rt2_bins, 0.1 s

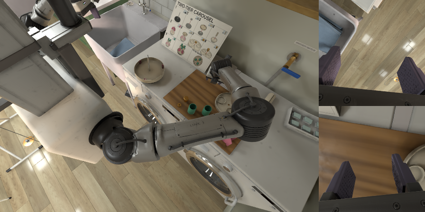R 634 -283 110, 38 10 -92, 23 -97 -1, 61. L 375 377 320, 8 -19 -98, -94 -34 0, 94. Base. Camera 37 -388 770, 35 31 -88, 64 -77 -2

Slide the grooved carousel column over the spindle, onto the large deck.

0 134 110 127 129 121 124 89 128 128 128 128 128 128 0 128 128 128
